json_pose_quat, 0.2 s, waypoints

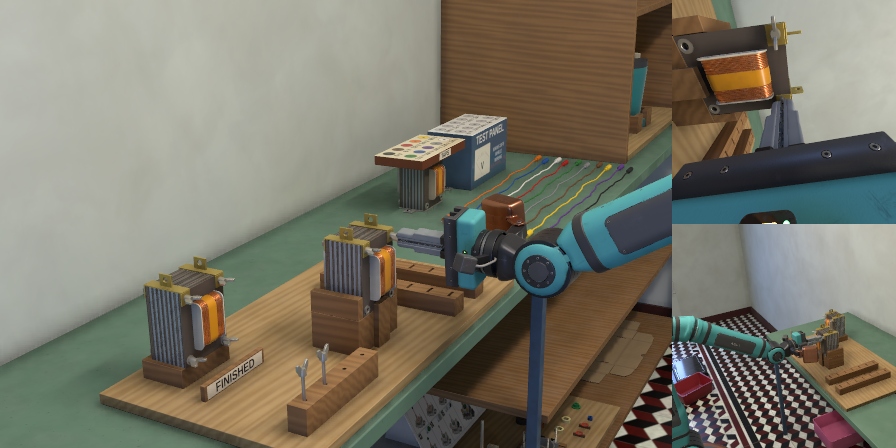R 730 108 182, 99 15 1, -3 11 99, 2. Base. Camera -61 1214 653, 61 -73 -31, -77 -64 -3
{"arm": {"position": [0.730, 0.108, 0.182], "rotation": [0.494, 0.428, 0.559, 0.510], "gripper": 0.002}, "base": [0.000, 0.000, 0.000]}

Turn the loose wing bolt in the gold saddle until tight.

{"arm": {"position": [0.729, 0.107, 0.182], "rotation": [0.293, 0.591, 0.386, 0.645], "gripper": 0.000}}
